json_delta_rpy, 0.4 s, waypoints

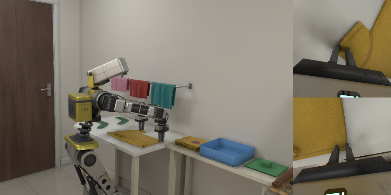R 522 -135 14, 0 0 -100, 99 16 0, 19. L 554 191 15, 1 0 -100, -99 -16 -1, 21. Base. Camera -672 -1644 649, 56 81 -16, 83 -56 4

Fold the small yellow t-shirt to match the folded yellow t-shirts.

{"right": {"position": {"x": -5.0, "y": -1.5, "z": -4.0}, "rotation": {"roll": -0.3, "pitch": 0.1, "yaw": 0.0}, "grip": 0.09}, "left": {"position": {"x": -5.8, "y": -0.8, "z": -5.0}, "rotation": {"roll": 0.3, "pitch": 0.4, "yaw": 0.0}, "grip": 0.09}}
